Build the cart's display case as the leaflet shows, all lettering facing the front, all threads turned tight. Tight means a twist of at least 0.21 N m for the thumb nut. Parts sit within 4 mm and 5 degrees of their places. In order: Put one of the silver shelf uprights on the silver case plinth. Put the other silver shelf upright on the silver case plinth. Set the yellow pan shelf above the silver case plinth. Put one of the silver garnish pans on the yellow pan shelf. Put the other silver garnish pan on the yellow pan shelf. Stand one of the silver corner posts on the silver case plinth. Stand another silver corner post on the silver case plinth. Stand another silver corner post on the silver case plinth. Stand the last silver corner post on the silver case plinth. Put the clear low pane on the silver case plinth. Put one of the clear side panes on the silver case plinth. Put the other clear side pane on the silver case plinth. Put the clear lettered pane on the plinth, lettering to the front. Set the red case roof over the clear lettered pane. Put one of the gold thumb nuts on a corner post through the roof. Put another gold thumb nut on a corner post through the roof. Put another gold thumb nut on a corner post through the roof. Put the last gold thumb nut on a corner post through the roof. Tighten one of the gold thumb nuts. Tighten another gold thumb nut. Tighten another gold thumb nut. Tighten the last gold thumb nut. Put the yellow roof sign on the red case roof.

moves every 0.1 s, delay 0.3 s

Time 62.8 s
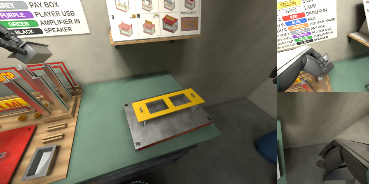C545 R614550315500600500564500577017t515531624i521564626m504563625e634541246 L418531320545586523541502409000t515462623i521448624m505449624e368531239 E500545

L550514510499518500500
L550515508499519500500
L551516507500519500500
L551517507500518500500e520496531
L551517506501518500500e521498531
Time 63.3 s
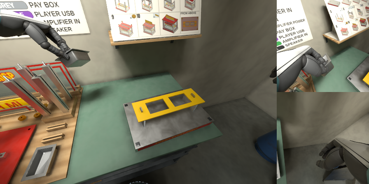C545 R614550315500600500564500577017t515531624i521564626m504563625e634541246 L445538325549587504508500400000t515462623i520448625m505449624e373527254 E500545

L551517504502519500500e524501531
L551519502503519500500e526504531
L551521501504518500500t499486495e527505529
L551522500505517499500
L550521499507517499500
